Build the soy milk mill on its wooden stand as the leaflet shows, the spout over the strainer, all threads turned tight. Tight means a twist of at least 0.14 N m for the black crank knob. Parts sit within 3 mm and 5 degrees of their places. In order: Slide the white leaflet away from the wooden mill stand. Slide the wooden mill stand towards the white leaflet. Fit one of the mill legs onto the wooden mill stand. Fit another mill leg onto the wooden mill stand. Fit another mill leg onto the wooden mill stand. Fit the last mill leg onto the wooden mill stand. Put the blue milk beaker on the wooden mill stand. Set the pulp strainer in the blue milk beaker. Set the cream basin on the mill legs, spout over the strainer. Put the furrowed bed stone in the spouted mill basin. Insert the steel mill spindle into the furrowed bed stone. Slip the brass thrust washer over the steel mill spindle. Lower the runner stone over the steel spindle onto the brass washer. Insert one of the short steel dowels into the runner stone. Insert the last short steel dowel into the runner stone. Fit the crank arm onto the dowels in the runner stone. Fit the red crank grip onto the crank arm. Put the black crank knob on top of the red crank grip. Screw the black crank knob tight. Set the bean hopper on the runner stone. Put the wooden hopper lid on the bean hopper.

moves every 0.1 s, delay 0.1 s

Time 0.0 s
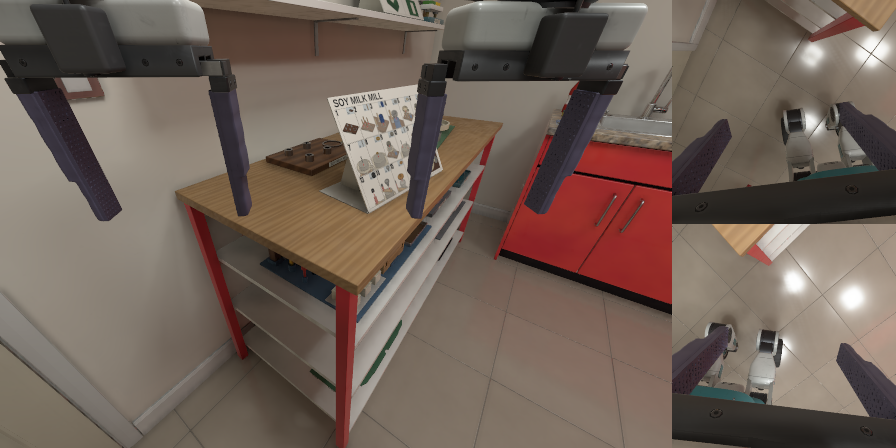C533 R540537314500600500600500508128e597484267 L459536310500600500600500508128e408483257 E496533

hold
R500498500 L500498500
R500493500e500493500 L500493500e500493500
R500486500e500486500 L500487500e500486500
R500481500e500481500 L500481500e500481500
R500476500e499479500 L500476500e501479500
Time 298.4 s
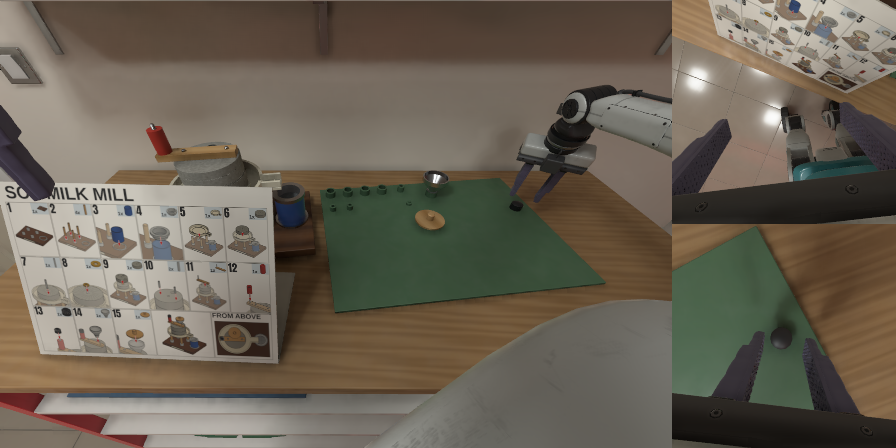C543 R628608395514596524587500450046e617535304 L426532285500600500586500550128e404479215 E470543

hold
hold
R500506503
R500512505
R500515504
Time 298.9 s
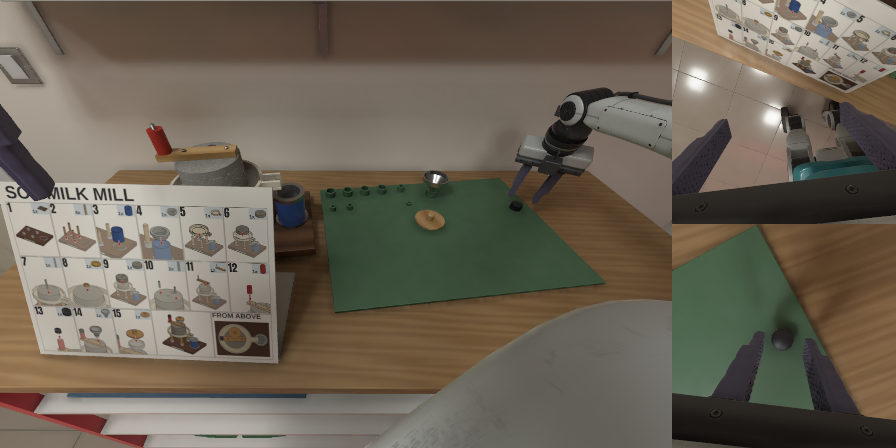C543 R627611396514596524587500450046e615535305 L426532285500600500586500550128e404479215 E470543

R501516501
R501515500
R500513500
R500508500
hold
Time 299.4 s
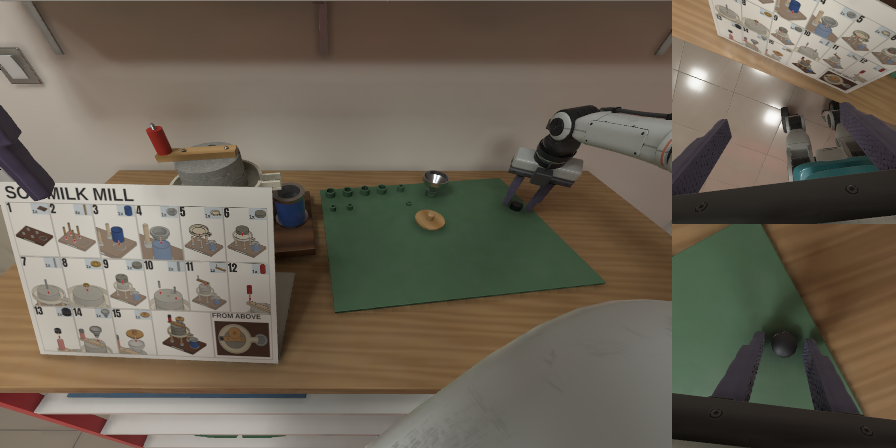C543 R628618396514596524587500450046e614536307 L426532285500600500586500550128e404479215 E470543

hold
R500500500500500500460
R500500500500500500460
R500500500500500500460
hold
R500500500500500500460
R500500500500500500490
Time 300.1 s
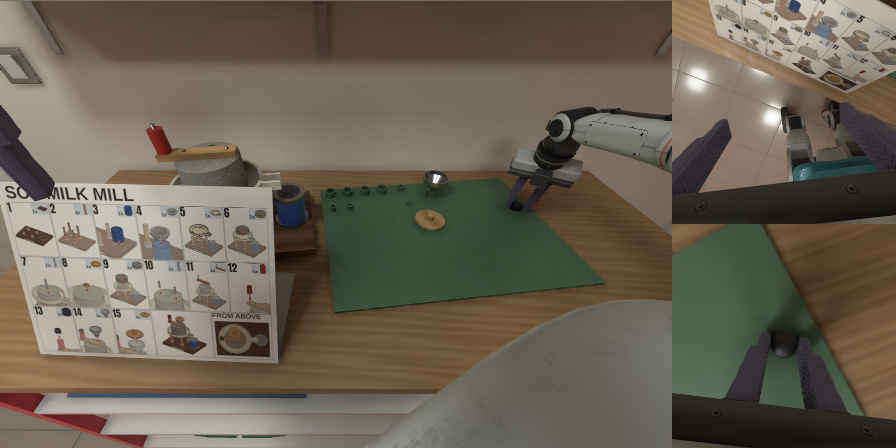C543 R628618396514596524587500450029e614536307 L426532285500600500586500550128e404479215 E470543

R500500500500500500490
R500500500500500500490
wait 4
R496487499
R491474497500499500500
R482466494500498500500
R472463492499497500500
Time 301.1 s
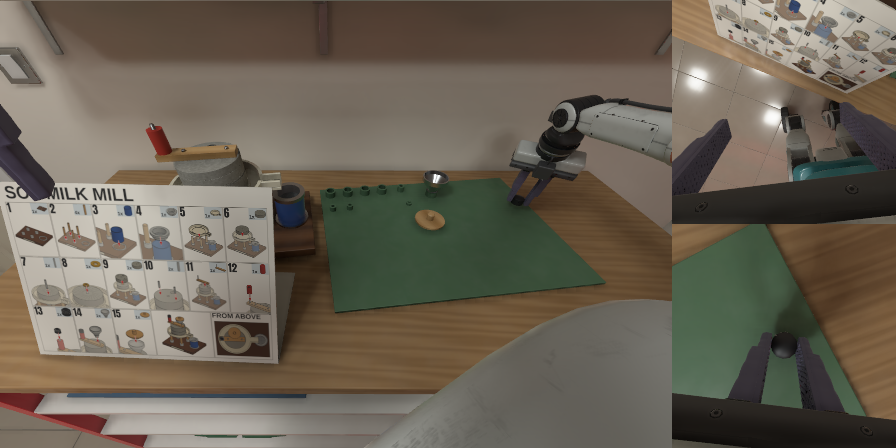C543 R624609395514596525587500451029e617536303 L426532285500600500586500550128e404479215 E470543

R466461491499497500500
R465462490499497500500
R465462489500497501500
R465463489500497501500
R464463489499497500500
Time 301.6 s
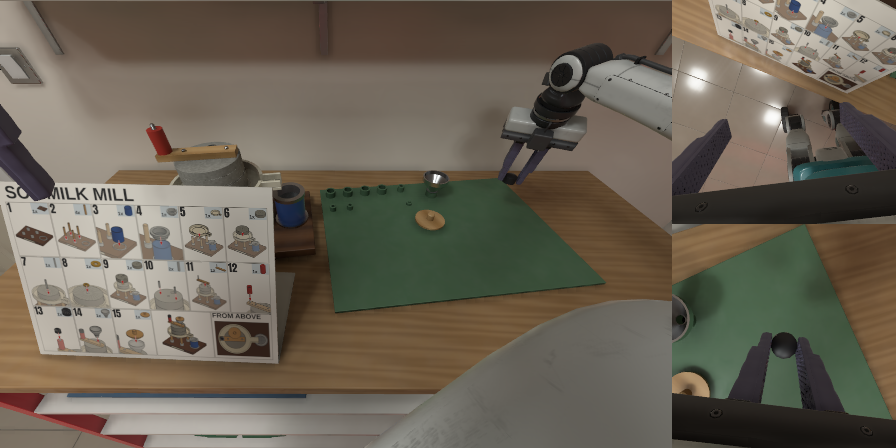C543 R605588389512596526590500456029e619535301 L426532285500600500586500550128e404479215 E470543

R463462489499496500500
R463463489499496500500
R464463490499497500500
R464462490499497500500
R464462490500496500500e488481511
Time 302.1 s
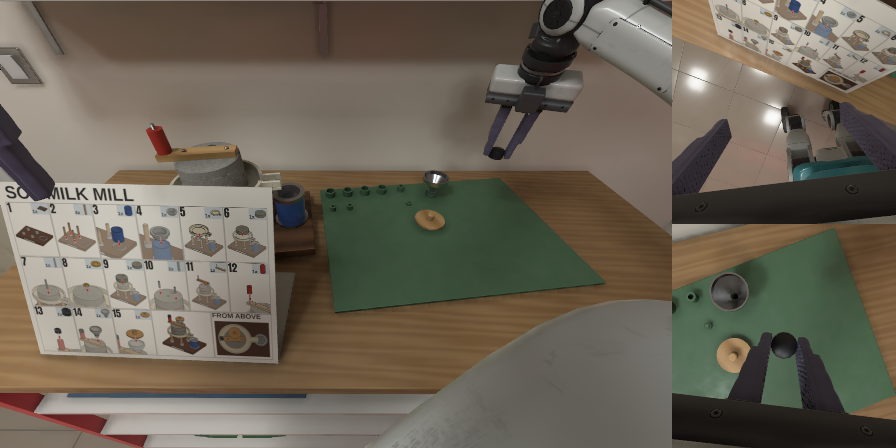C543 R586567383511596526593500462029e614529306 L426532285500600500586500550128e404479215 E470543

R464463489500496500500
R465463489500497501500
R465465490499497501500
R468469491499497500500
R474480493500498500500
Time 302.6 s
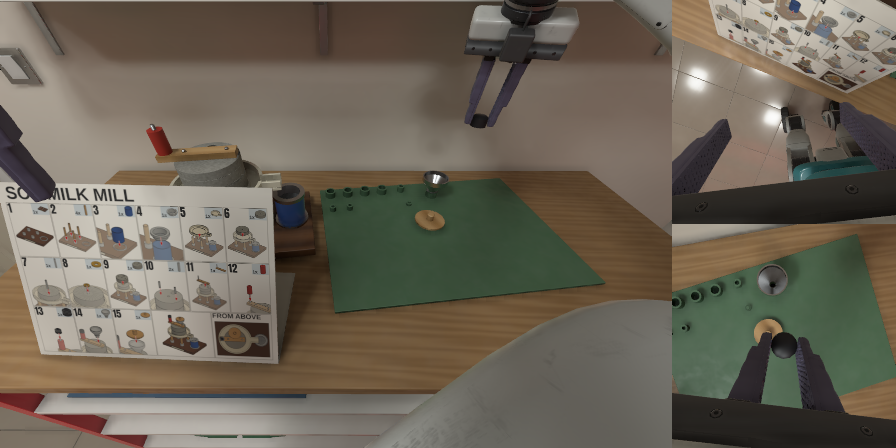C543 R567548377509596526595500468029e606519312 L426532285500600500586500550128e404479215 E470543

R481491495500498500500
R490498497
hold
hold
hold
R500500500
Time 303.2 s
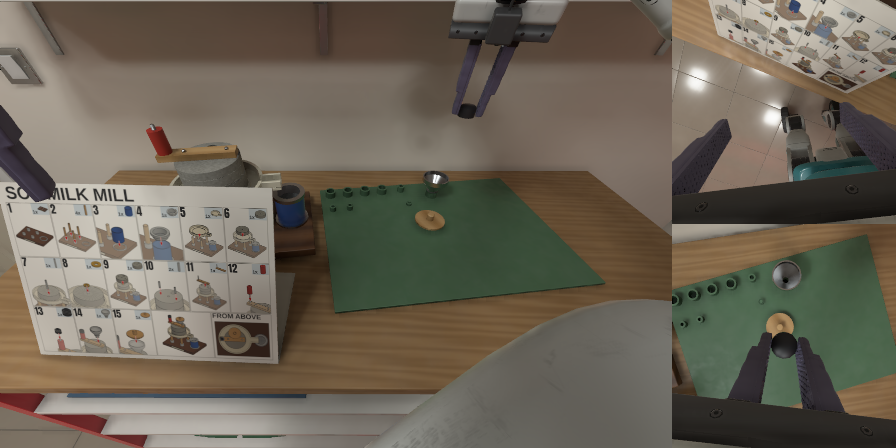C543 R561546376509596526595500470029e604517313 L426532285500600500586500550128e404479215 E470543

B500500501
B500500506
B500500515
B500500526
R499500500 L499500499 B500500537
R498500500 B500500547
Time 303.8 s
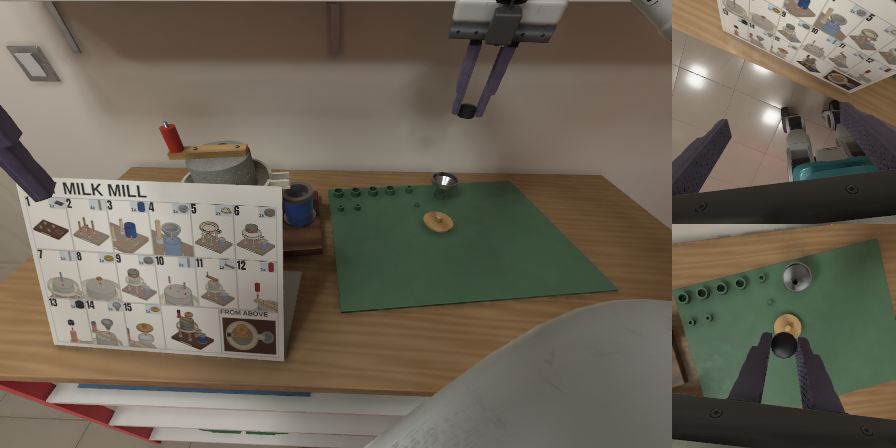C543 R561546376509596526595500470029e604517313 L426532285500600500586500550128e404479215 E470543

B500500556
B500500564
R499499500 B500500569
L499500499 B500500573
B500500577
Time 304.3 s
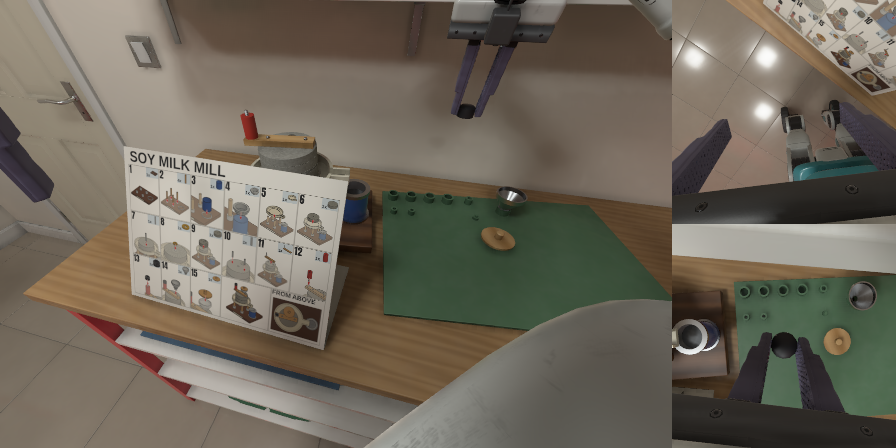C543 R561546376509596526595499470029e600517316 L426532284500600500586500550128e404479211 E470543

R500500500501499500500 B500500579
B500500578
R500500500 B500500576
B500500573
B500500568
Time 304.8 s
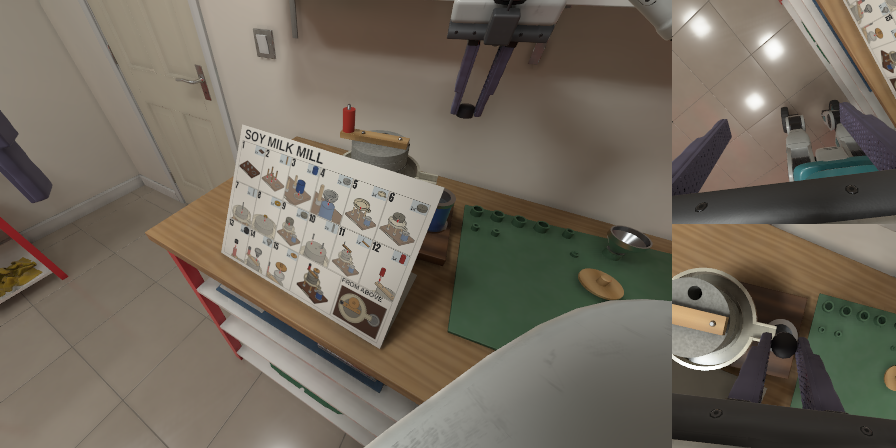C543 R561546376509596527596500470029e601517316 L426532284500600500586500550128e404480211 E470543

B500500561
R501500500 B500500553
L501500501 B500500545
R501500500500500501500 B500500535
R501500500 B500500525
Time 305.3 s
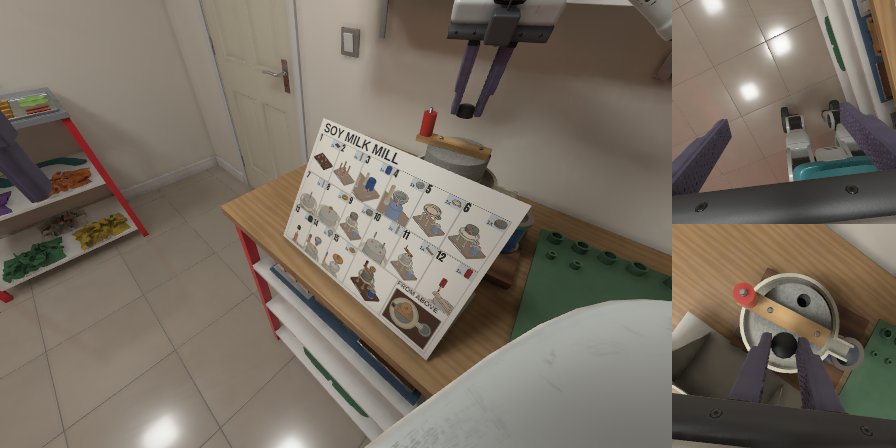C543 R561546376509596527595500470029e603517314 L426532285500600500586500550128e404480213 E470543

B500500514
R502500499 L501500501
R502500499500501500500
L501500500
hold
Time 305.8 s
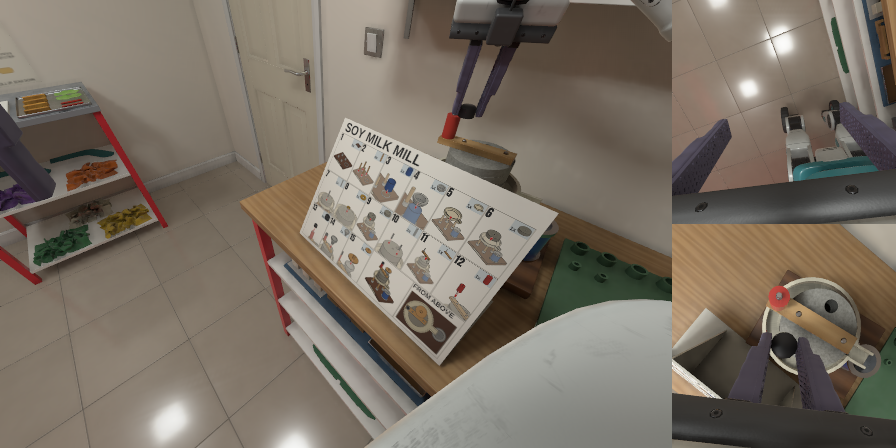C543 R562546376508596527595500470029e604517313 L426532285500600500586500550128e404480215 E470543

hold
hold
hold
R500493507
R501488516
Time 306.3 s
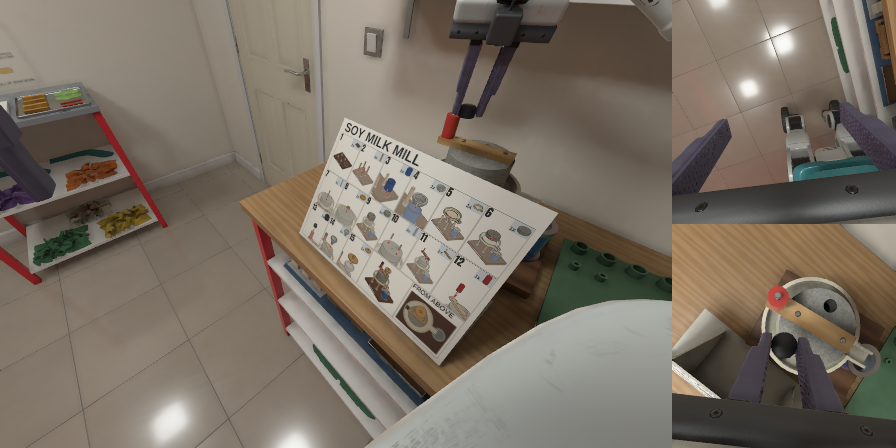C543 R562545377508596527595500469029e603517313 L426532285500600500586500550128e404479215 E470543

R501491526
R501499533
R502507528
R501511518
R501508509
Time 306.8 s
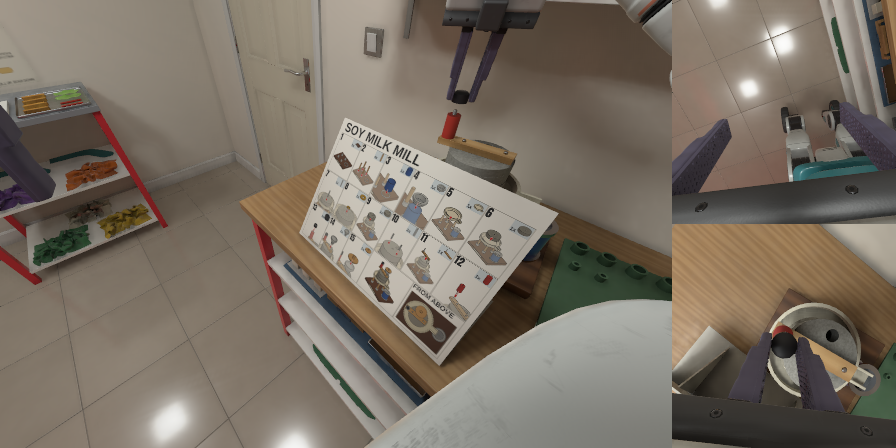C543 R562545390509596526595500469029e596514318 L426532285500600500586500550128e404479214 E470543

hold
hold
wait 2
R500500500500499500500
R501500499
R501500499500500500500
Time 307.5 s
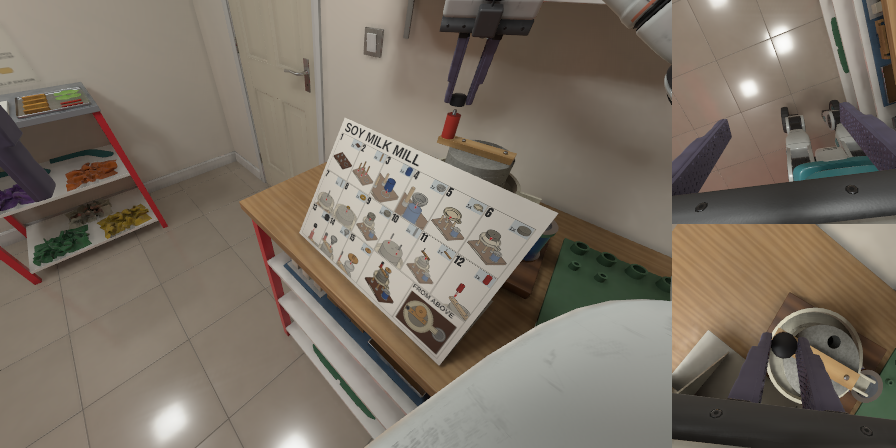C543 R562546391508596527595500470029e596514318 L426532285500600500586500550128e404479215 E470543

hold
hold
hold
R499502500
R499505501
R500506501
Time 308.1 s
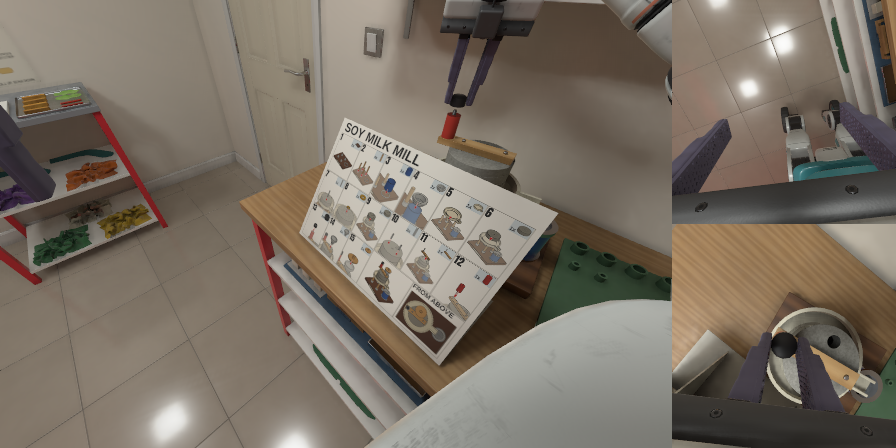C543 R562547391509596527595500470029e596515318 L426532285500600500586500550128e404479215 E470543

R501506500
R500505500
R500505500
R500505500
R500504500
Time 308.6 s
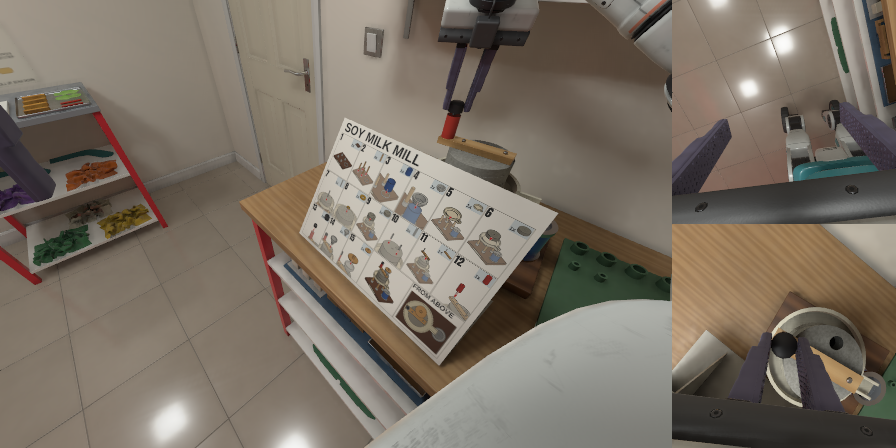C543 R563549391509596527595500470029e597516318 L426532285500600500586500550128e404479215 E470543

hold
hold
R500500500500500500500
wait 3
R500501500500500500510
hold
hold
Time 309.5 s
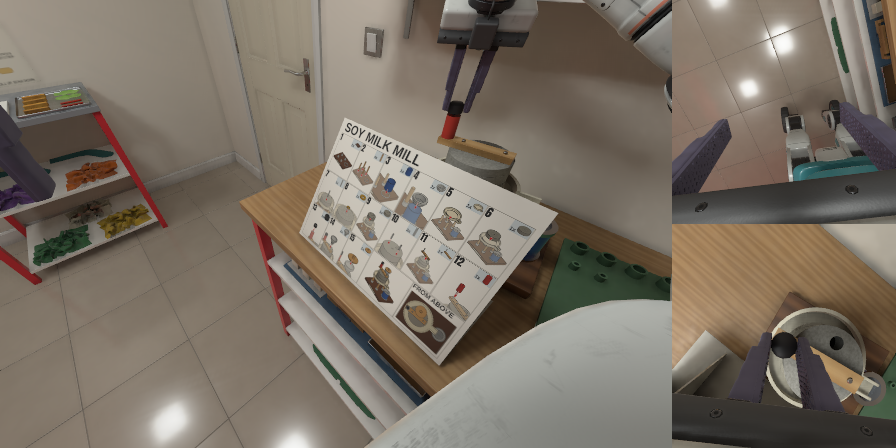C543 R562549391509596527595500470029e597516318 L426532285500600500586500550128e404479215 E470543

hold
hold
R500500500496500502500
R500502500491500503500
R500503500489500504500
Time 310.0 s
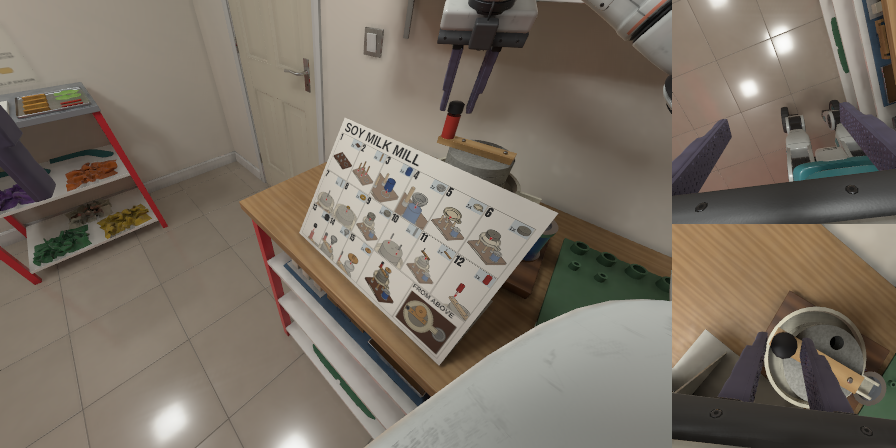C543 R562550391508597525595500470039e596516318 L426532285500600500586500550128e404480215 E470543

R500502500488500504500
R500500500488500503500
R500500500489500503500
R500500500492500502500
hold
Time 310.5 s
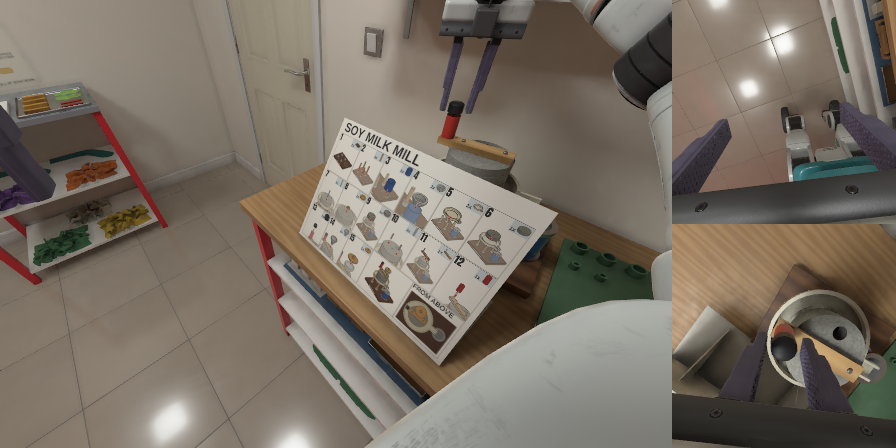C543 R562550391501600503595500470039e584513323 L426532285500600500586500550128e404479215 E470543

hold
R500500500501500500461
R500500500
hold
hold
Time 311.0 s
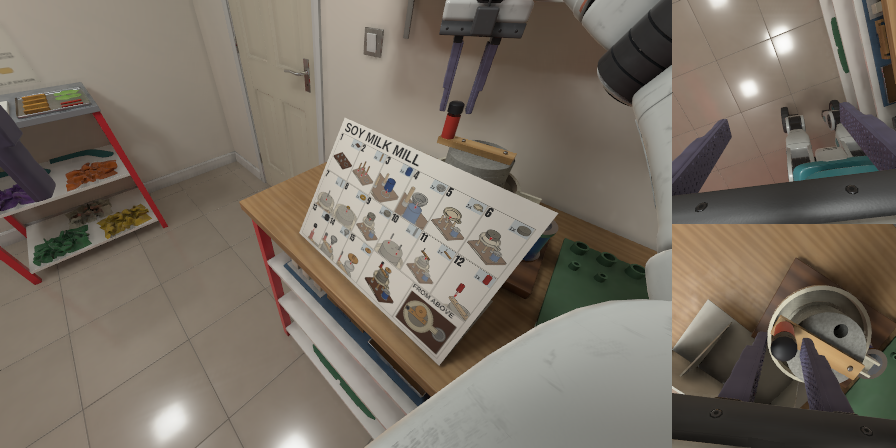C543 R562551391500600500596500470039e582512324 L426532285500600500586500550128e404479215 E470543

hold
hold
hold
hold
R500500500499521500500
R500500500500541500500
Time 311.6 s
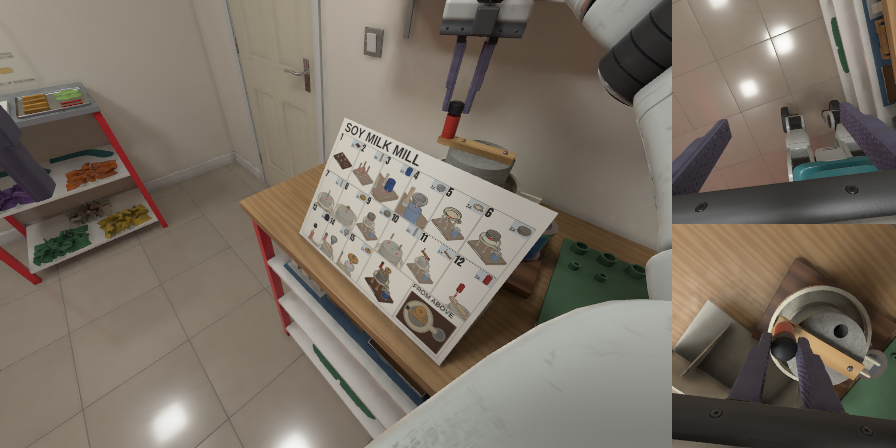C543 R562550391500600500591500459029e581512324 L426532285500600500586500550128e404480215 E470543

R500500500500548500500
R500500500500548500500e500497499
R500500500500548500500
R500500500500549500500
R500500499500549500500
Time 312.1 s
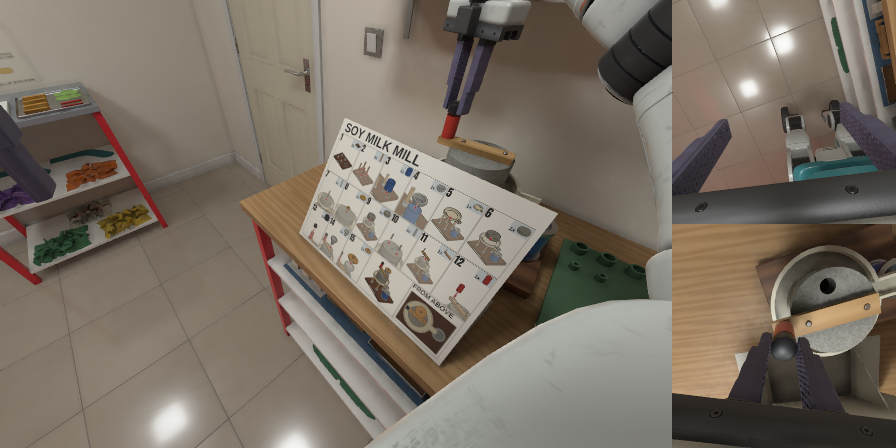C543 R563551391500600500523500403029e581512324 L426532285500600500586500550128e404480215 E470543

R500500499500545500500
R500500500500528500500
hold
hold
R500500500500500500500
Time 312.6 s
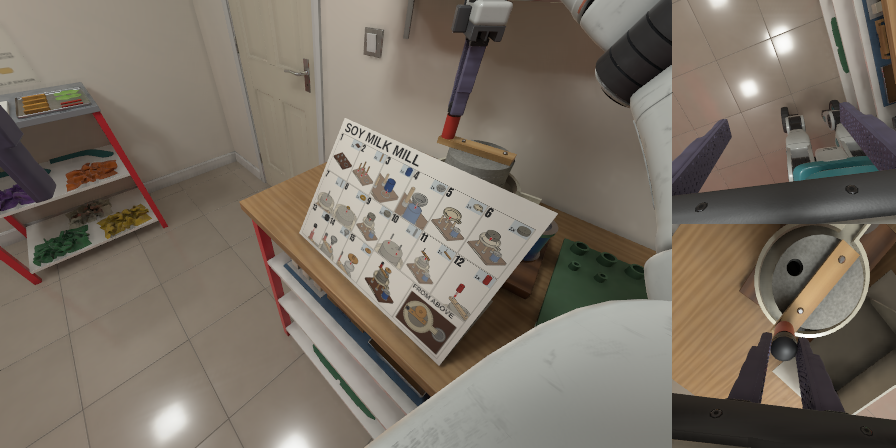C543 R563551391500600500480500402029e581513324 L426532285500600500586500550128e404480215 E470543

R500500500500504500500
R500500500500520500500
R500500499500538500500e500497500
R499500500500547500500
R499500500500545501500
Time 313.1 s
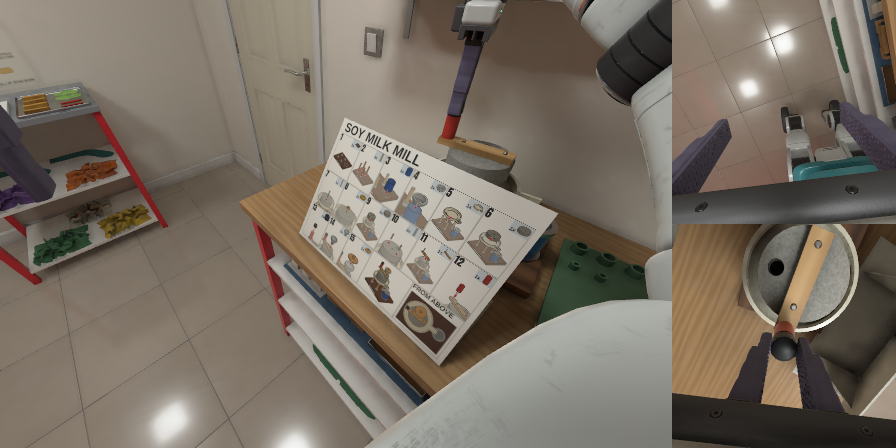C543 R562551391501600500437500422029e581512324 L426532285500600500586500550128e404480215 E470543

R500500500500528501500
R500500500500510500500
R500500500
hold
R500500500500500500510
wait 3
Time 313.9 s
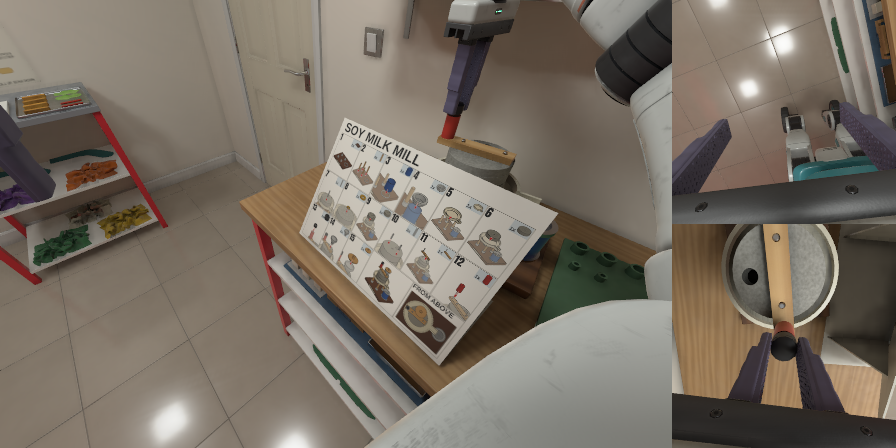C543 R562551391500600500420500441029e581512324 L426532285500600500586500550128e404479215 E470543

hold
hold
R500501500
R500505500
R500508500500496500500
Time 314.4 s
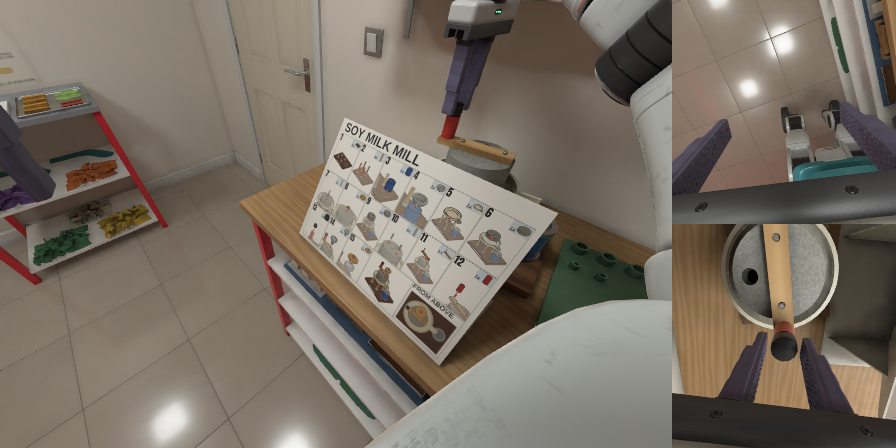C543 R562551391500600500420500441039e582513324 L426532285500600500586500550128e404479215 E470543

R500506500500478500500
R501503500500460501500e503499499
R500501500500451501500
R500499500500449500500
R500500500500448500500
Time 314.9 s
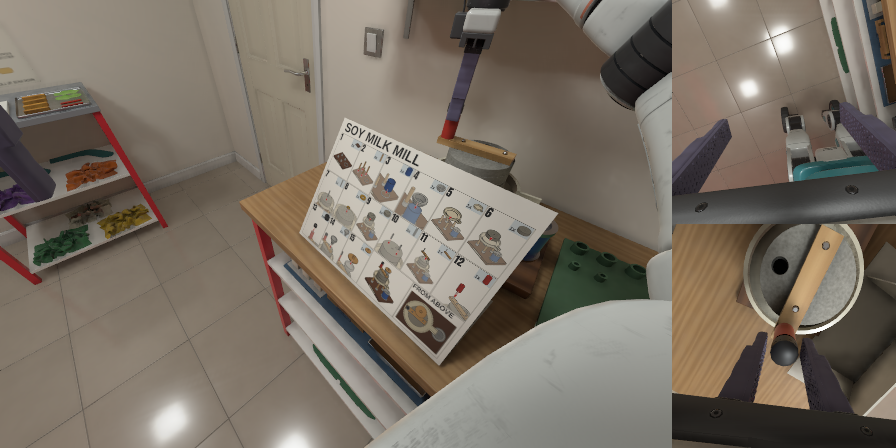C543 R562553391500600500477500403039e583514324 L426532285500600500586500550128e404479215 E470543

R500500500500448500500
R500500500500449500500
R500500500500449500500e500497499
R500500500500449500500
R500499500500449500500
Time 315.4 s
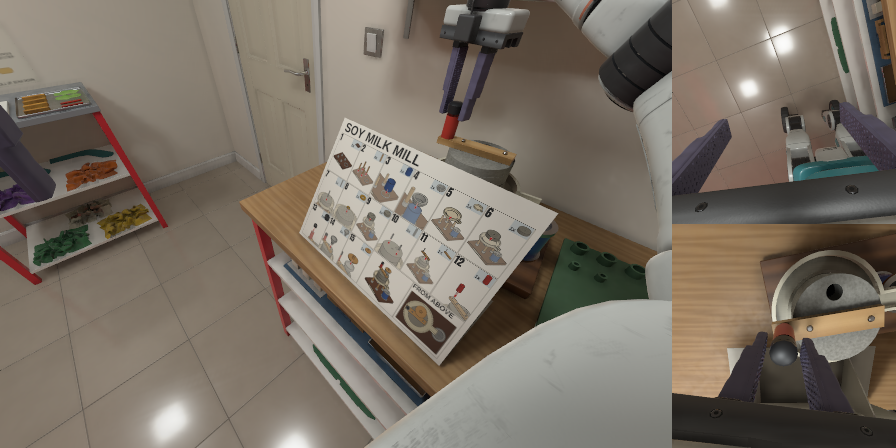C543 R562553391500600500567500426039e583513324 L426532285500600500586500550128e404480215 E470543

R500500500500448500500
R500501500500448500500
R500500500500449500500
R500500500500449500500e500497499
R500500500500449500500
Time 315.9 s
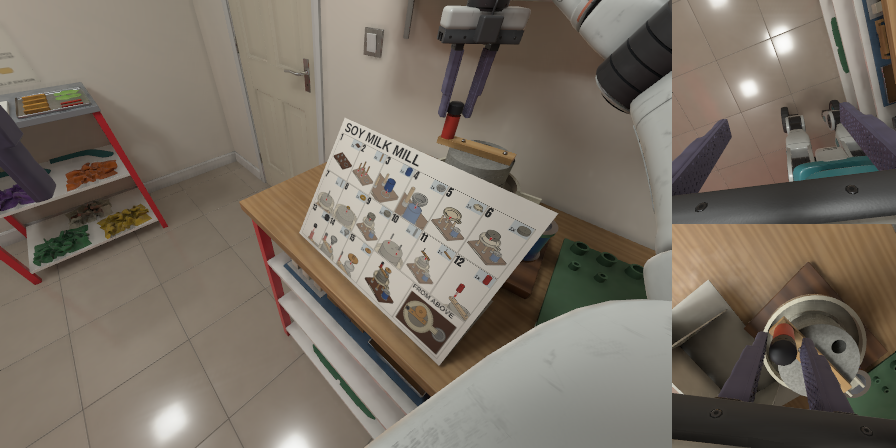C543 R562553391500600500599500514039e583514324 L426532285500600500586500550128e404480215 E470543

R500500500501449500500
R500500500500449500500
R500500500500452499500
R499500500500470500500
R500500500500489500500
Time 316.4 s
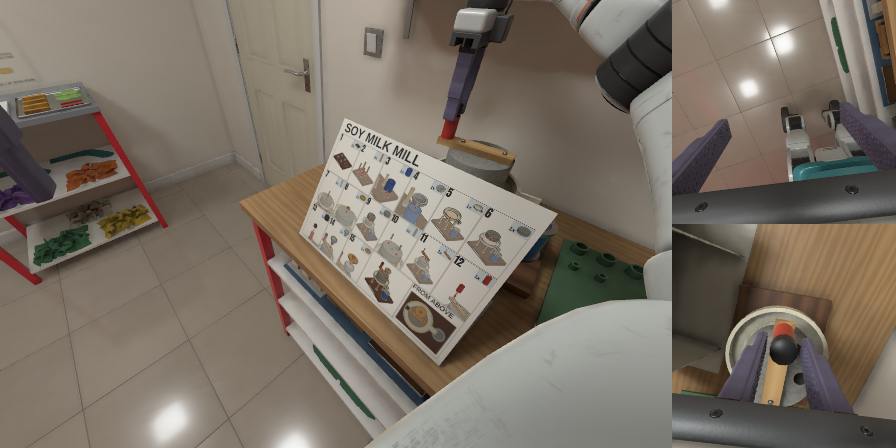C543 R562553391500600500558500582039e583514324 L426532285500600500586500550128e404480215 E470543

hold
R500500500500500500461
hold
hold
hold
hold
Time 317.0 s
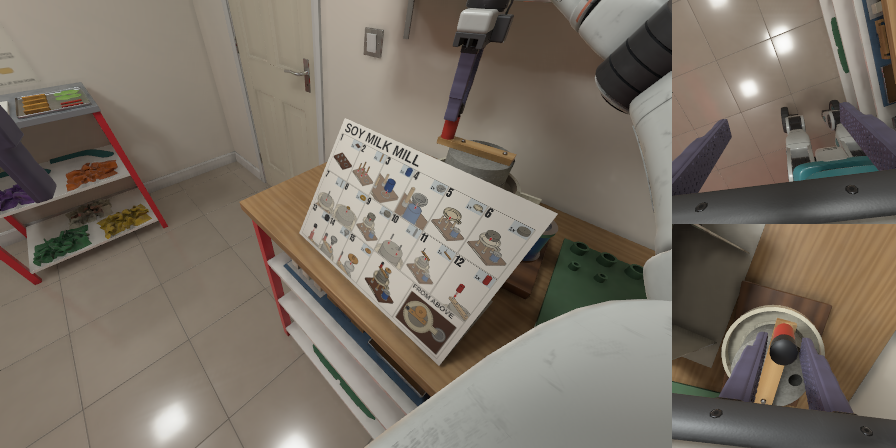C543 R562553391500600500554500584030e582514325 L426532285500600500586500550128e404480215 E470543

hold
R500500500500504500500
R500500500500522500500e501497498
R500500500500541500500
R500500500500550500500
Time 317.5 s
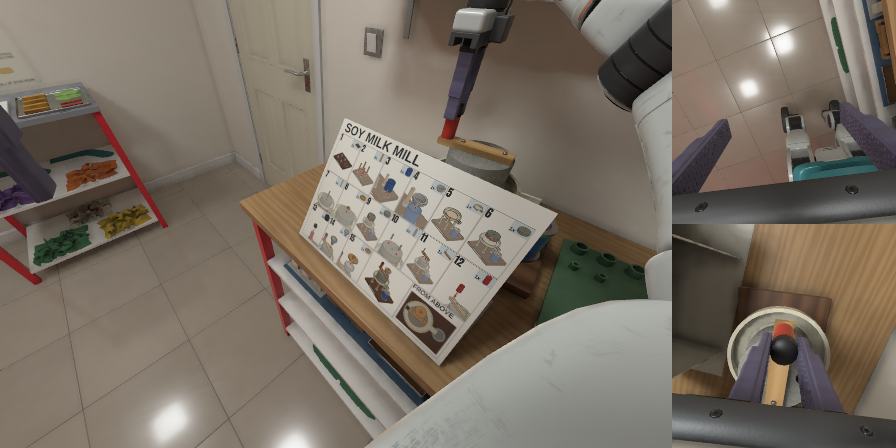C543 R562553391500600500572500569029e583514324 L426532285500600500586500550128e404480215 E470543

R500500500500551500500
R500500500500551500500
R500500499500551500500e501498499
R500500499500552500500
R500500500500552500500
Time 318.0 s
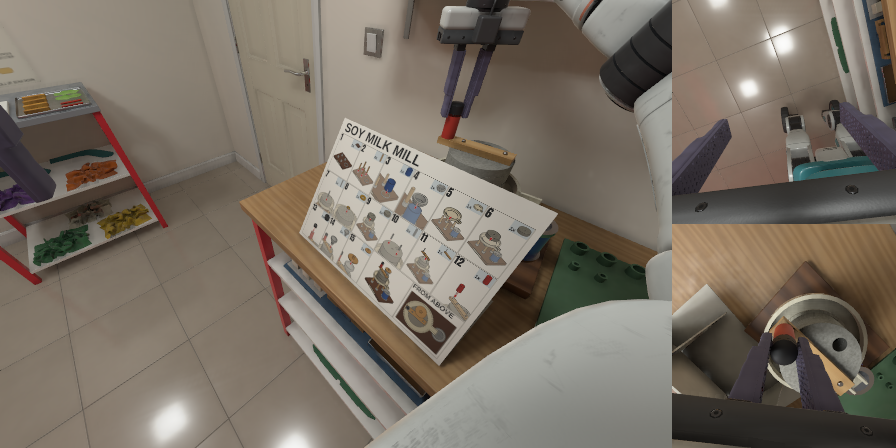C543 R562553391500600500598500481029e583514324 L426532285500600500586500550128e404479215 E470543

R500500500500551500500
R500500500500551500500
R500500500500551501500e500497500
R500500500500552501500
R500500500500552500500
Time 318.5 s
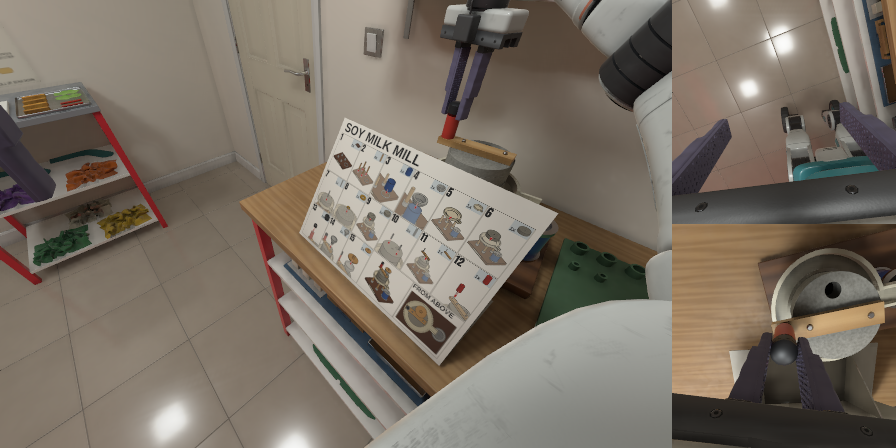C543 R562553391500600500539500408029e583514324 L426532285500600500586500550128e404479215 E470543

R500500500500551500500
R499500500500551500500
R500500499500552500500e501498499
R500500500500552500500
R500500500500548500500
